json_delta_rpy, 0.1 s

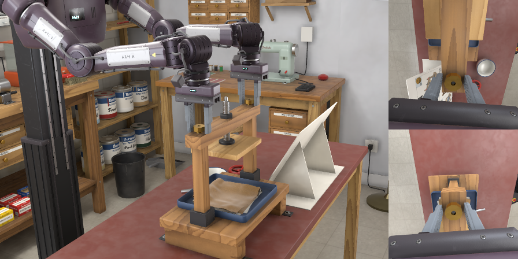R 664 -168 1088, 1 0 -100, -100 -4 -1, 41. L 667 145 1088, 0 0 -100, -100 7 0, 41. Base. Camera 1296 -1240 1476, -49 82 -30, 86 51 -4

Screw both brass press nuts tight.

{"right": {"rotation": {"roll": 0.0, "pitch": 0.0, "yaw": 1.8}, "grip": 0.01}, "left": {"position": {"x": -0.5, "y": 0.4, "z": -0.2}, "rotation": {"roll": 0.1, "pitch": -0.1, "yaw": 1.8}, "grip": 0.01}}
